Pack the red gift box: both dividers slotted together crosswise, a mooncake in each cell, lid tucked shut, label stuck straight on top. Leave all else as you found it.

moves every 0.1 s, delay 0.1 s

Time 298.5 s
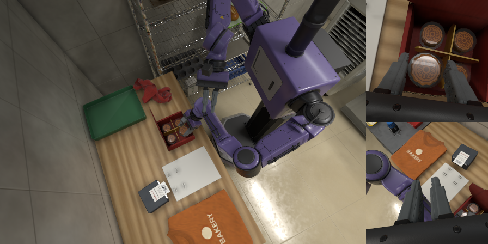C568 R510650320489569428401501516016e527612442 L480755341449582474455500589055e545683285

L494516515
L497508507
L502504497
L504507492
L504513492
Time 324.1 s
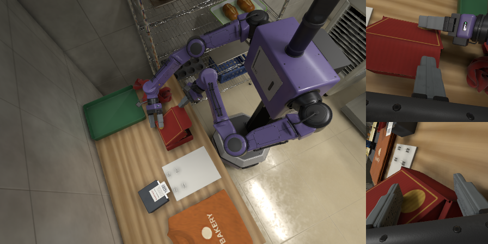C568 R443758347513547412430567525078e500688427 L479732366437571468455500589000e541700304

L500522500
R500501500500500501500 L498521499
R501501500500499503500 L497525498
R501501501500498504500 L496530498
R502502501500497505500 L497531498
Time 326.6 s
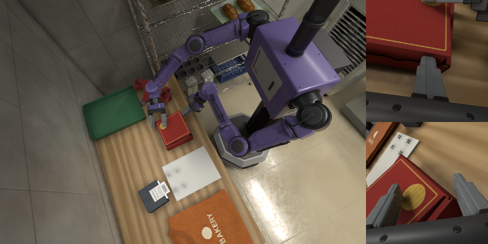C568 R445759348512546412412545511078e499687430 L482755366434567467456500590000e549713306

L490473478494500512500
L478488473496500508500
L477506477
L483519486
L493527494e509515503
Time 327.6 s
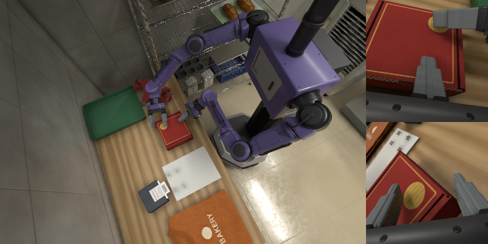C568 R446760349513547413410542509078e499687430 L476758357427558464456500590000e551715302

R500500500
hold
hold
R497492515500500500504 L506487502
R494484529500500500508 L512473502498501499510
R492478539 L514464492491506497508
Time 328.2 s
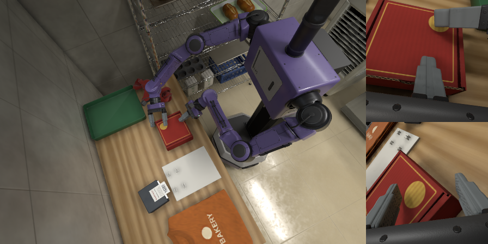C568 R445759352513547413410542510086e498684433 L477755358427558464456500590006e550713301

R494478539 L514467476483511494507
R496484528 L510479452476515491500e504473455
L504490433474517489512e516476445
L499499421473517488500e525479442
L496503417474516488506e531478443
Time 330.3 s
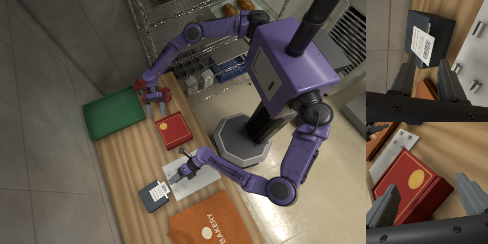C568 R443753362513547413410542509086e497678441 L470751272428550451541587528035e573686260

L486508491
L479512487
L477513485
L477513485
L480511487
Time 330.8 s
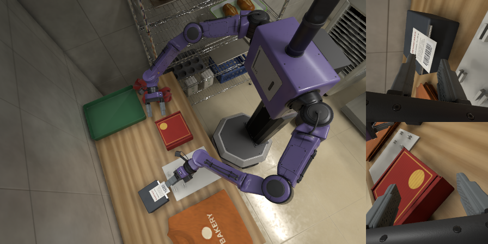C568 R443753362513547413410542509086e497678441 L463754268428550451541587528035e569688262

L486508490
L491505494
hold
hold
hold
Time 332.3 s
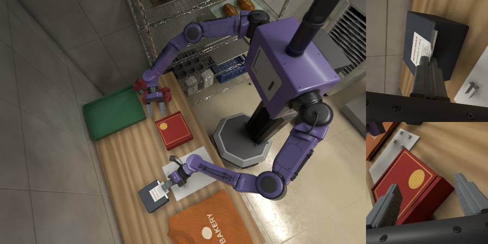C568 R443752362515548413409540506053e497677440 L458756264428549451541587528000e567689264

R521465481506469524460 L508473505
R523469480505466526473 L512468506
R521477481504467525500 L514466511
R517485485503473520500 L517468525497500503500
R513489489502480516500 L518473542494501506500
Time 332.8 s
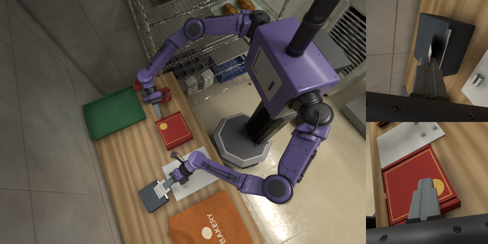C568 R451740355531560426406510469000e497666433 L462745267428550451541587528000e571683260

R508493494501488510500 L517483559493501507500e486500509
R504496497500494505500 L514492571494501506500e476506517
L511498577496502504500
L509502579497502503500
R500501500 L507502579498502501500
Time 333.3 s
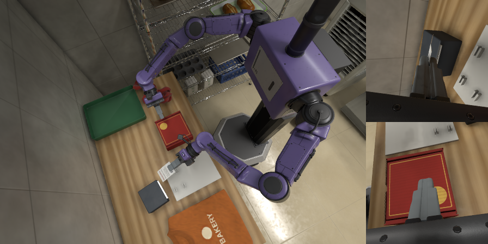C568 R454738353534565432410500455000e498664431 L468739295424540449535592520000e562684266

L506501580499503501500e461505540
L505499580501503499500e463505544
L504499580502504498500e466505546
L502499579503504497500e469505548
L501501576504505495500e474507547
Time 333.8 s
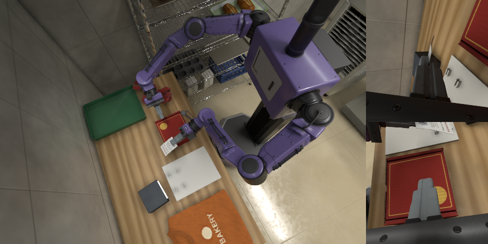C568 R454738353534564431410500456000e498664431 L469739324422540452536591519000e547686283

L501506564505506494500e483510537
L501510549506506493500
L501510529
L500506514503503497500
hold
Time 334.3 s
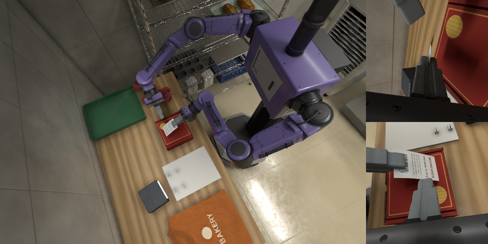C568 R454738353534564431410500456000e498664431 L468742346422549461544587522000e542690294

hold
hold
L499508500
L498516500
L498521501
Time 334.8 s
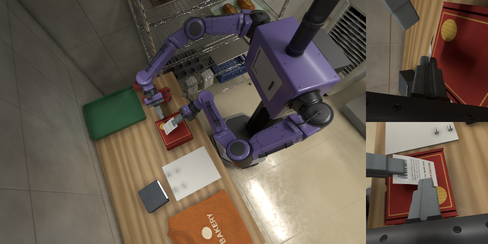C568 R454738353534564431410500456000e498664431 L468744346422550461544587522000e542691294

R501501499 L500522501
R504509492 L503520502
R508519483 L506519503
R512527476 L507519503
R513530473 L507518503
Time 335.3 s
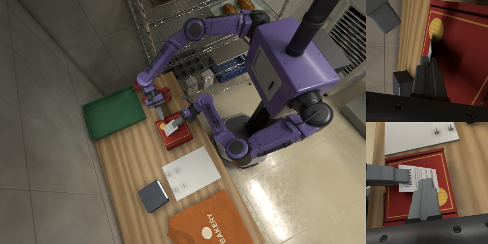C568 R455742350534564431410500455000e498667428 L469752347422550461544587522000e542695297

R513531473 L505514502
R511528476 L504509501
R508520483 L502505501
hold
hold
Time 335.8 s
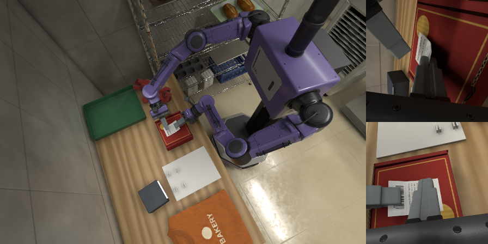C568 R460753340534564431410500455000e499675422 L470757348422550461544587522000e543697298

R501501499
hold
hold
R499507499
R498513499
R498517499
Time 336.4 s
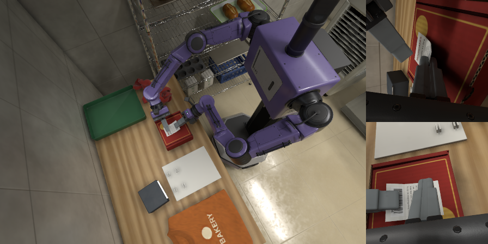C568 R460754340534564431410500456000e500677421 L470757348422550461544587522000e543697298

R498516500 L500500500500500500511
R499512500
R500507500
hold
L501500500
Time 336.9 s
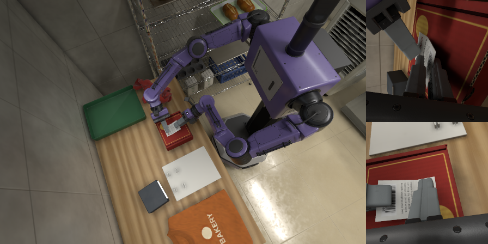C568 R459757340534564431410499456000e500681419 L471757348422550461544587522011e543697298

L507497503e500500498
L517492507e499496498
L527485512e496491500
L533479515
L537474516503499500500
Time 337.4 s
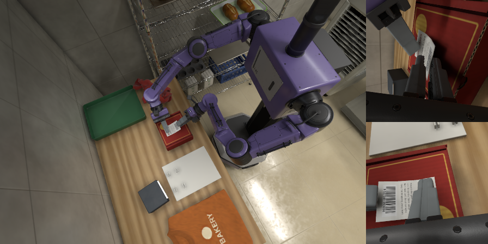C568 R459757339534564431410499456000e500681419 L477753351422550462544587522011e542695297

R501505501 L538469514507497500519
R503498501 L531465502517495500500
R507491503 L521461488526492501522
R514489506 L508457468533490503500e533502440
R521492509 L500454455535489504518e547508431
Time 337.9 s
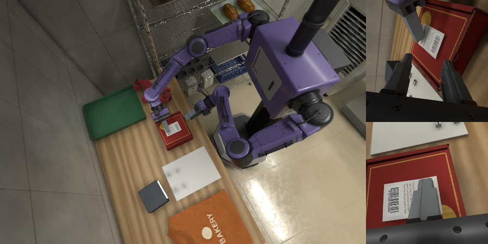C568 R461756340534564431410500456000e499676422 L489739352424557470541579546051e545689287

R520504508 L495454444535488506500
R513513506 L493456439534488506517
R505515503 L491459435533487507500
R501508501 L490462433533486507508
R502497502 L491463431533485507500
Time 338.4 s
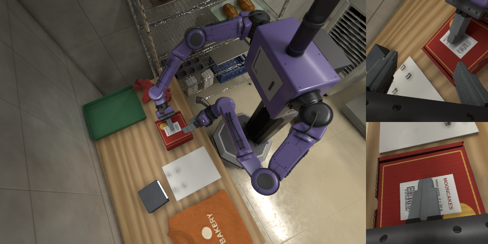C568 R466758343534564431410499456000e498673425 L488723331423561484526554580094e570692263

R507490503 L493464431533484507500e568493467
R513488506 L494465432532482506500
R521492510 L496466437530482506500
R519505509 L498470447525484505500
R512515506 L499476460519487503500
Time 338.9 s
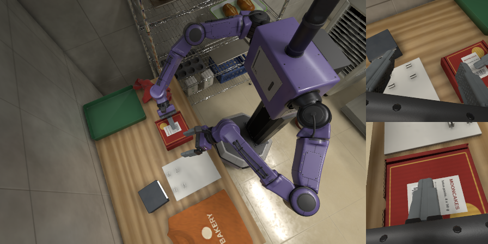C568 R471755345534565431410500456000e498667430 L486708302419558493499511599094e594687253

R504515502 L499485476512492502500
hold
hold
R501506501
L499501499
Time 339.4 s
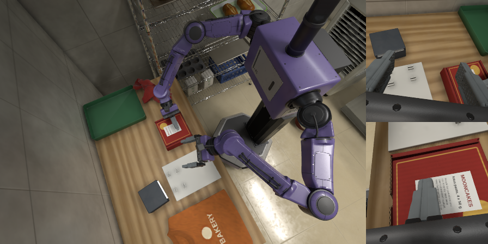C568 R472758346534564431410499456000e497668430 L486704296418557493491500600094e599684252

hold
hold
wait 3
L497501500
hold
hold
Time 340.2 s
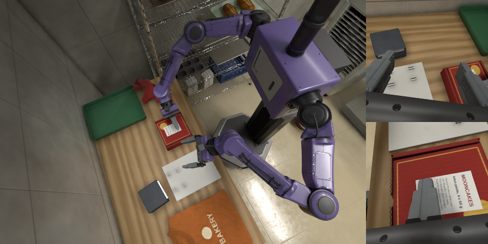C568 R472758346534564431410499456000e497668430 L486704296418557493491500600094e599685252

hold
hold
R497492506
R494477513501500500510
R487459519502505500509
R482448525503511500534
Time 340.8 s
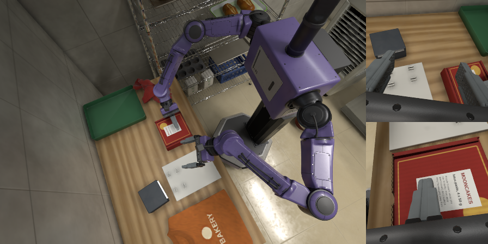C568 R470753349533564431410500457009e497663433 L485704295419558493491500600094e598685252

R474445531504520501500
R465446536504527501540
R457449541503532501530 L500500500
R453452544502534501526
R451453547501534500500
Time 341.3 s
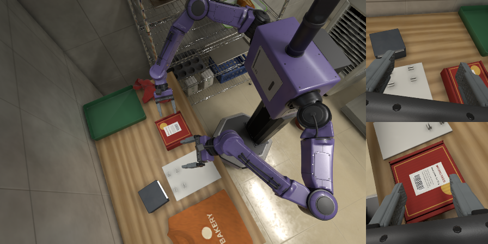C568 R456731363506568427400500491089e503643447 L485704295418557493491500600094e598685252

R452454548500533501505
R454453549498533501500
R457455547497532501500
R463460541496529501500
R471469532496523501500
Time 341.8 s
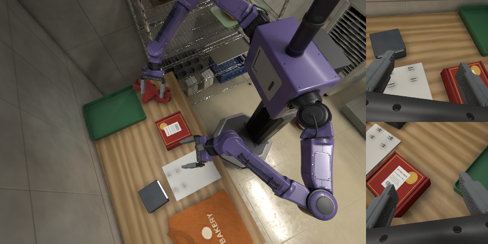C568 R439714380475567430405499533094e512630457 L485704295418557493492500600094e598685252

R482481520
R490490510499507500500
hold
hold
hold
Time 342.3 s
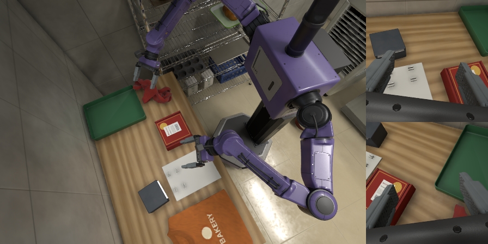C568 R432708386464565433412500548094e514628458 L485704295418557493491500600094e598685252

hold
hold
hold
hold
hold
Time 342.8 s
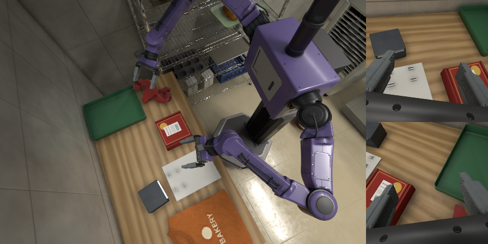C568 R432708386464565433412500548094e514628458 L485704295418557493491500600094e598685252

hold
hold
hold
hold
hold
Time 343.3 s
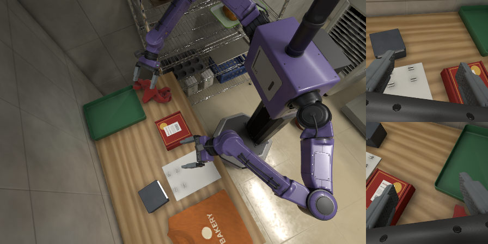C568 R432708386464565433412500548094e514628458 L485704295418557493491500600094e598685252

done
